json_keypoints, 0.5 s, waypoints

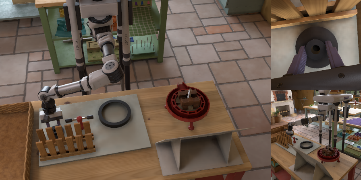R 670 -311 39, 35 4 -94, 12 -99 1, 40. Base. Camera 1698 -50 1439, -66 11 -74, 16 99 0
{"arm": {"points": [628.0, -315.1, 151.3, 665.9, -281.2, 38.6, 673.4, -340.5, 39.1]}, "base": [0.0, 0.0, 0.000]}

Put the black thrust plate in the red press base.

{"arm": {"points": [627.9, -311.5, 215.7, 668.3, -297.5, 103.1, 670.8, -317.3, 103.3]}, "base": [-0.1, -0.1, 0.000]}
